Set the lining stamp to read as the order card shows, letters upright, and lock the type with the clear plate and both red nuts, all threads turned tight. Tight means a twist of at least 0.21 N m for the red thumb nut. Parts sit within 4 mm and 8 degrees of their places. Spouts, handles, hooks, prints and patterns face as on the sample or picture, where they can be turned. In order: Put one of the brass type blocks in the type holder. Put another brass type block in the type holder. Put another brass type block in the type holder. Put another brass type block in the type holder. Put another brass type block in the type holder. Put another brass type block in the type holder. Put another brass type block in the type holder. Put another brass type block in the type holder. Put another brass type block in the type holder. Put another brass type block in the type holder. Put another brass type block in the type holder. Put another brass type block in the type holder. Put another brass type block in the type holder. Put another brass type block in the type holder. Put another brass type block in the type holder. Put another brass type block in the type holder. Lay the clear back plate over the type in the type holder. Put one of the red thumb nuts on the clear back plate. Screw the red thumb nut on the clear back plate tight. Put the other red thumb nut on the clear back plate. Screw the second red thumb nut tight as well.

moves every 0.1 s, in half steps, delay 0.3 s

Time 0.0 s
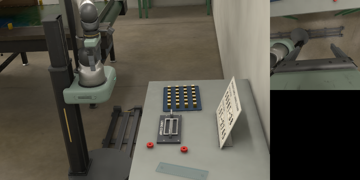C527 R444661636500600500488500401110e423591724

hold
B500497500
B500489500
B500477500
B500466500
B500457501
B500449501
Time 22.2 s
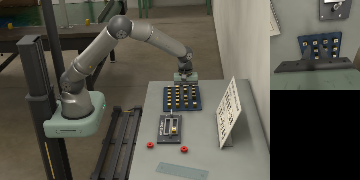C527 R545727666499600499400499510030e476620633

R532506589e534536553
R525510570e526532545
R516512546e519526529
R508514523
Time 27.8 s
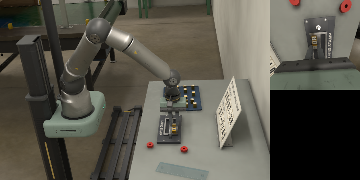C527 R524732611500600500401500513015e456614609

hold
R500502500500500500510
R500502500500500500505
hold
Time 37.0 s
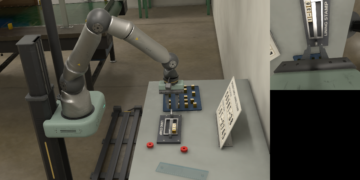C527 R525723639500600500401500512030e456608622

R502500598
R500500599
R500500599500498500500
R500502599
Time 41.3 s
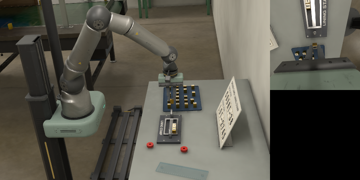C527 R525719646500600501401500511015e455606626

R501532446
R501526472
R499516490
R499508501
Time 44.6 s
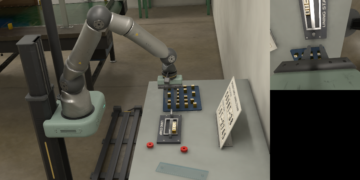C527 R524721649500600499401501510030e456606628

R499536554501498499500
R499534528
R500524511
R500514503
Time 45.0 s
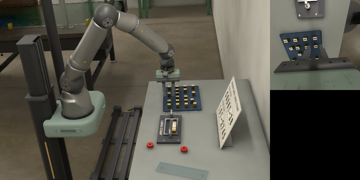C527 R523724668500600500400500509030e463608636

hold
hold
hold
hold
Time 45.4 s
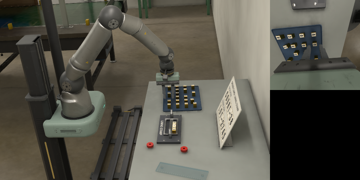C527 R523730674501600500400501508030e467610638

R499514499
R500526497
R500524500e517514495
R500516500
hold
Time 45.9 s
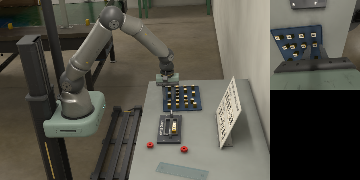C527 R523732673501600500400501508030e467611638

R500502500
R499500501500500500470
R500500500
R500500500
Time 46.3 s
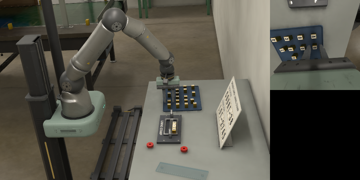C527 R523735673501600500400501508030e470613637

hold
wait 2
R500486500
R500468497
R502446482
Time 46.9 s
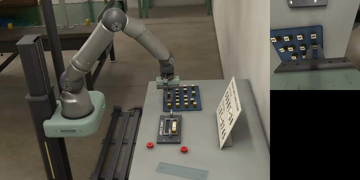C527 R523735673501600500400501508015e470613637

R502432462499502501500
R503442436
R505462415500502500500e460486464
R505480404e470494457
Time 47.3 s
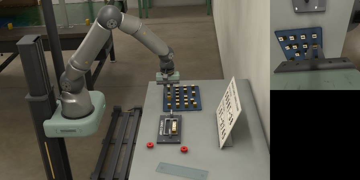C527 R523726670501600500400501508015e465609637

R505492401500502500500
R505498401500504500500
R505502401
R504506402500502500500
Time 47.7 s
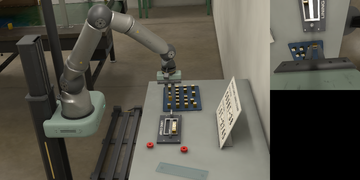C527 R524719651500600500400500510015e456605630

R504514408e497516459
R503524434500502500500e505520465
R501534463e513518476
R502528484e513512488
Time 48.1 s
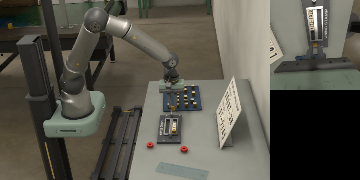C527 R525719632500600500401500512015e453606622

R502516496e509506495
R501506501
hold
hold
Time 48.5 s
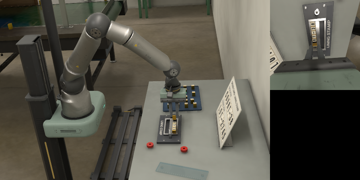C527 R526725622500600501401500513015e455610616

hold
R500512500
R500524500
R500528500
R499522499
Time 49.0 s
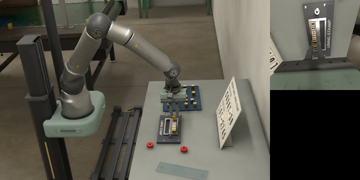C527 R526726622500600500401500513015e456610615

R499518499
R499514499
R500508500
R500502500
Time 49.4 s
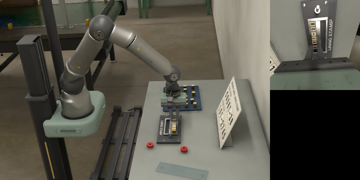C527 R526732622500600500401500513015e458613615

hold
hold
R500502500500500500510
R500502500500500500505
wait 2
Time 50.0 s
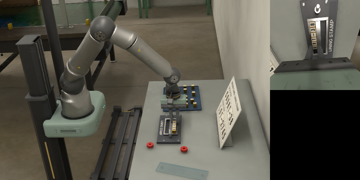C527 R526733622500600500401500513015e459613614

R500492500
R500478500
R503460511
R506448533e481480521
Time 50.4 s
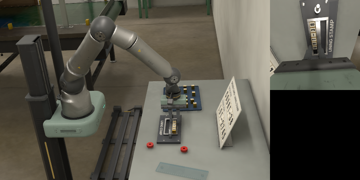C527 R526734622500600500401500513020e459613614

R511450558500498500510e489482527
R513468581500496500500e505488534
R516484595e519496537
R517496599500498500500e527504537
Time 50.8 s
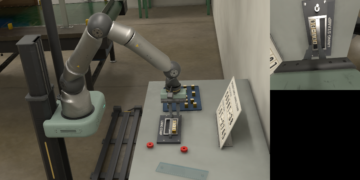C527 R526726625500600500401500513020e456610617

R519506598500496500500e534510536
R516518595500496500500e542516535
R514530578e540520528
R509538550500498500500
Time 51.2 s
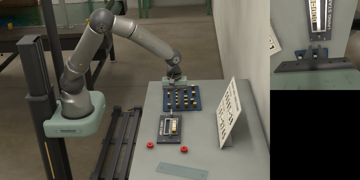C527 R530721645500600500401500510027e459609625

R505534526
R501522510
R500512503
hold
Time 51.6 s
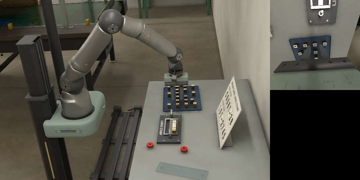C527 R533726661500600500400500508030e468613632

hold
hold
R499514499
R499526499
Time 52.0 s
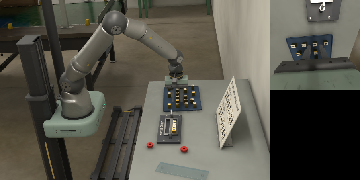C527 R533730663500600500400500508030e470614632

R500524500
R501516501
hold
hold
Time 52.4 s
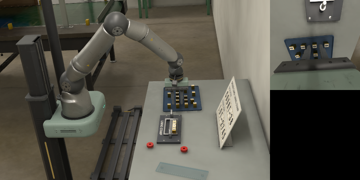C527 R533734663500600500400500508030e471615632

R499500499500500500470
hold
R500500500
hold
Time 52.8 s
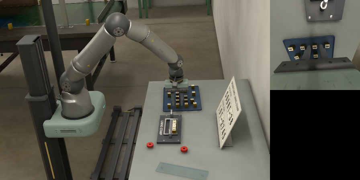C527 R533735663500600500400500508030e473616632

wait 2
R500486500
R500468497
R498446483
R494434467500502500500e455470482
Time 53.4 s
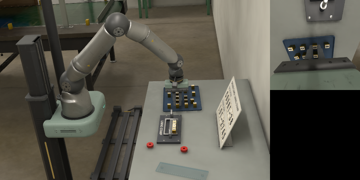C527 R533735663500600500400500508015e473616632

R489444442500504500500e454472472
R487462419e455478471
R484478408500502500500e461486468
R483492406500504500500
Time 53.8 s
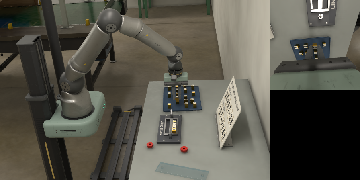C527 R532723658501600500400501509015e466611631

R484504408500504500500
R485514415
R489526439499502501500
R494534467
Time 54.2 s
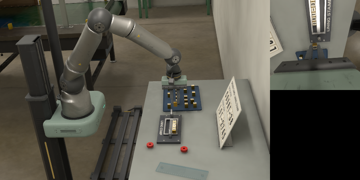C527 R529719640501600500401501511015e457608624

R498528486
R499516496
hold
hold
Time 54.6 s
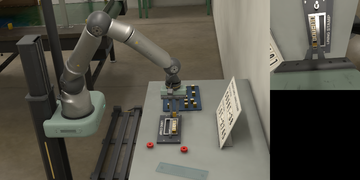C527 R526725626500600500401500513015e456609618

hold
R500512500e503508489
R500524500
R501528499
R500524500
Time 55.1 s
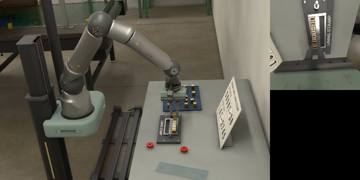C527 R526726625500600500401500513015e457610618

R499518499
R499512499
R500508500
hold
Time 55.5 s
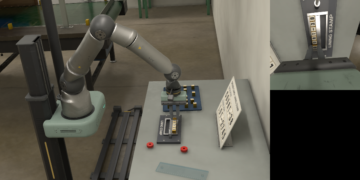C527 R526731625500600500401500513015e459613616

hold
R500500500
hold
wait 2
R500500500500500500510
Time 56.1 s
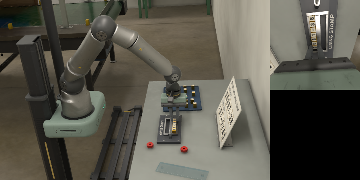C527 R526733625500600500401500513015e460613616

R500500500500500500505
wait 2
R500494500
R500482500
R504466504
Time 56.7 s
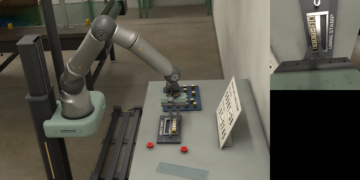C527 R526733625500600499401500513020e460613616

R511448520
R520444542501498499510
R531464567
R539486584500496500500e533510526
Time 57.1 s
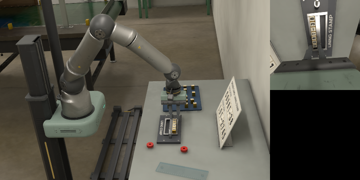C527 R526729625500600500401500513020e458612617

R543498592e543520525
R543506589500498500500
R540516589500496500500
R535526577
